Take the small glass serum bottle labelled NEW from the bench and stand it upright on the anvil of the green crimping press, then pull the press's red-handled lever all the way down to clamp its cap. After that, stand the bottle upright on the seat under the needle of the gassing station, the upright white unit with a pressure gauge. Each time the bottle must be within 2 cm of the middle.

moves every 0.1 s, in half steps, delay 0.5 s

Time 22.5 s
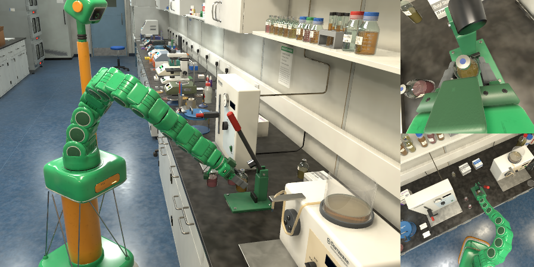C520 R548674591578563500500499400054e450586578

R461470597e486456572
R464474598501496502500e487460576
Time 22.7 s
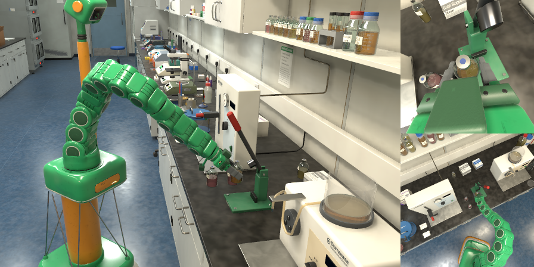C520 R543668599577563500501499400054e448578582

R467476602e490464579
R465480604501496502500
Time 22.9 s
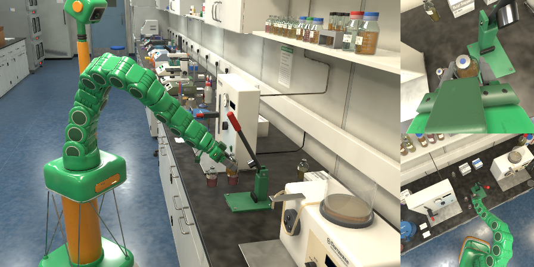C520 R538663608577564502502500400054e445571589

R465486602
R469490601502498501500
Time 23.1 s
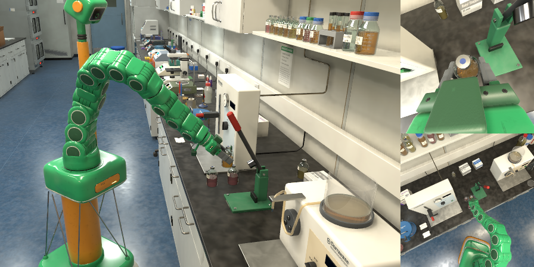C520 R534660618576564502503500400054e444566596

R469494603502496501500
R467500604
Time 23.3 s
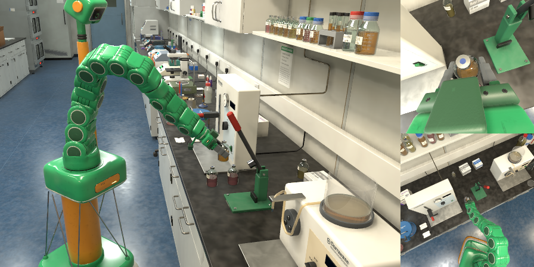C520 R530657628576565503504499400054e442561605

R465508602500496500500
R464516600500496500500e499508568
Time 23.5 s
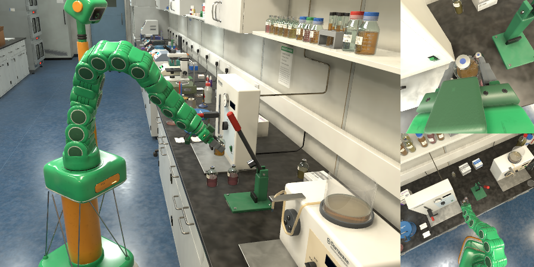C520 R526656639576565504505499400054e441558614

R468522597500496500500e506518561
R468528597502494499500e510524562
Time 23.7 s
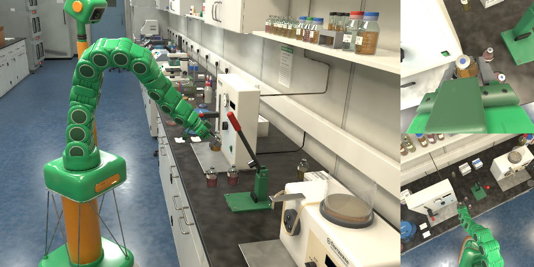C520 R522655652575566505506500400054e440555628

R469534595501494498500e514532560
R470542591501494498500
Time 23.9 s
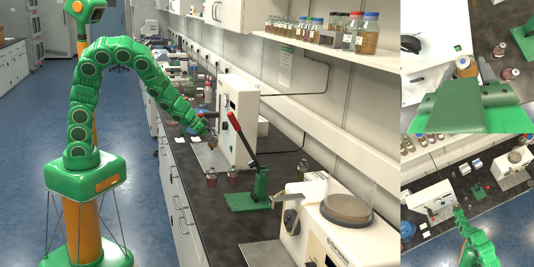C520 R519656661575566505507500400054e439554633

R471550588501496498500
R472554584501496496500
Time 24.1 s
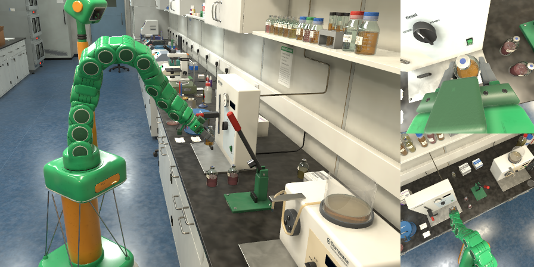C520 R515658671575566506508500400054e439555641

R472556584501494496500
R472554584
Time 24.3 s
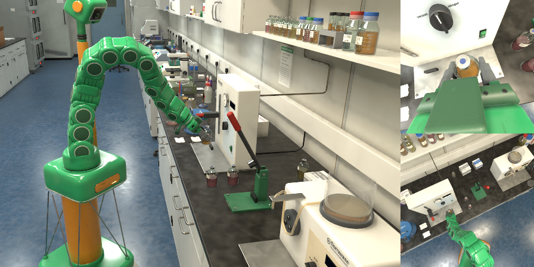C520 R510662684575566508511500401054e441559652

R474544583499496498500
R476532583
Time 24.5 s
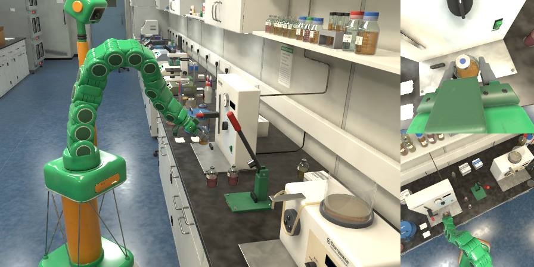C520 R508666691575565509512500401054e442561655

R484516566
R491506544e497514530
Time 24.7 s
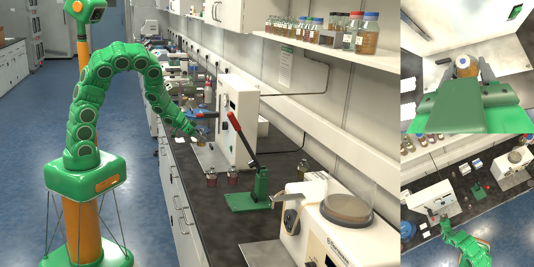C520 R505672700576564510514500401054e445567661

R493502520e502508508
Re500504500
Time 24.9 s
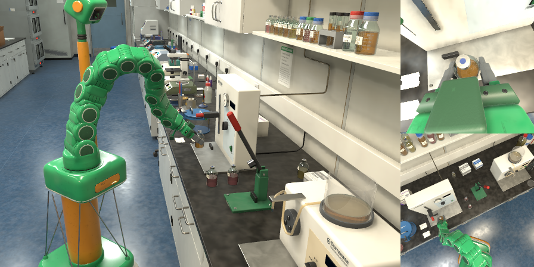C520 R502678709576564511515500401054e447573669

hold
hold
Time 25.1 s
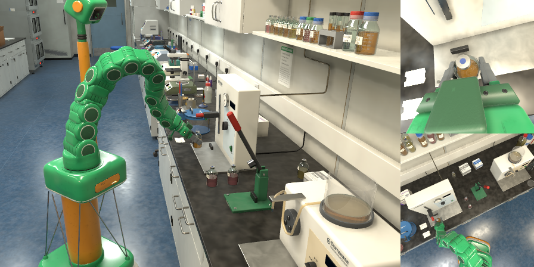C520 R500681718576563512516499401054e447577677

R513500501
R526502504
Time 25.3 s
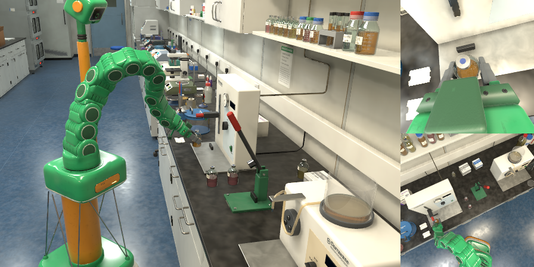C520 R499681722577563512516499401054e446578682

R539504506
R549504506
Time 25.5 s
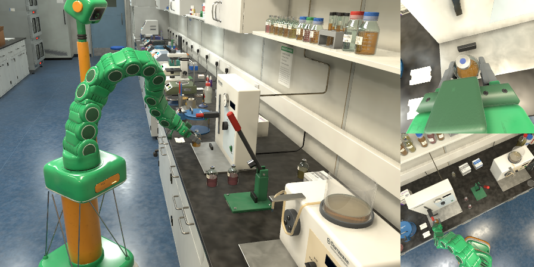C520 R499681722577563512516500401054e446579682

R543506505
R528510505
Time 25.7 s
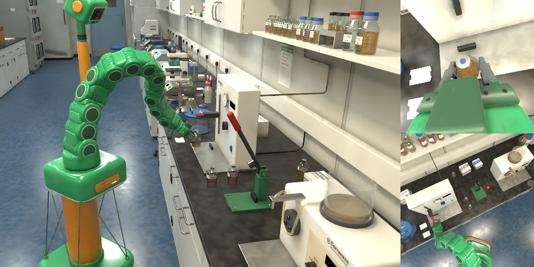C520 R499681722577563512516500401054e446579682

R515512502
R508512500
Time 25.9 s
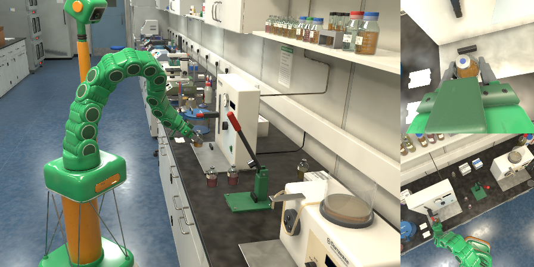C520 R503682723576563512516500401054e448579682

R504506501
hold
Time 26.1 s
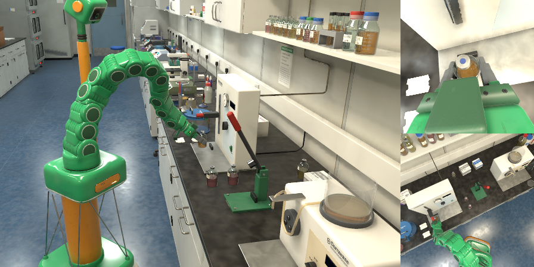C520 R508683723576563512516499401054e450580684

hold
R500502500502500499514
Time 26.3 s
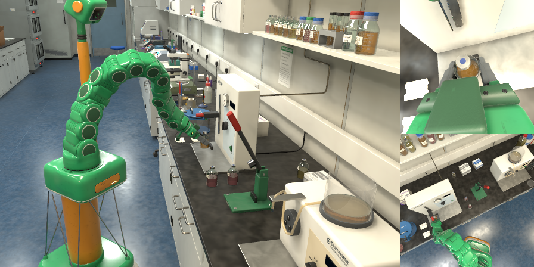C520 R511684724576563512516500401054e452581685

hold
hold
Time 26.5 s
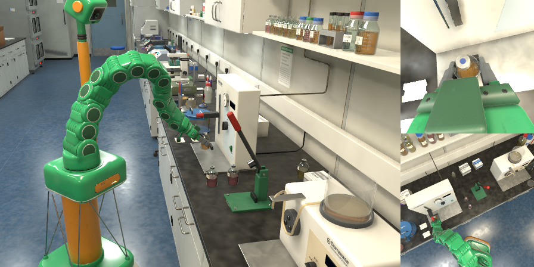C520 R511686724577563512516500401054e453583685

hold
R498498499500500500526
